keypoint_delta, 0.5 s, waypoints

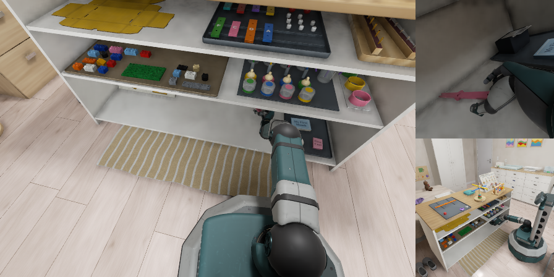R 328 844 814, -41 35 84, 90 4 43, 40, tips 15 9 124, 15 84 125, 6 43 74. Base. Head 5 55. Camera 953, 0 82 57, 100 0 0

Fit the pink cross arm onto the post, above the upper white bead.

R513510509509512498493513491t500506500i500493500m500501500 B500500500
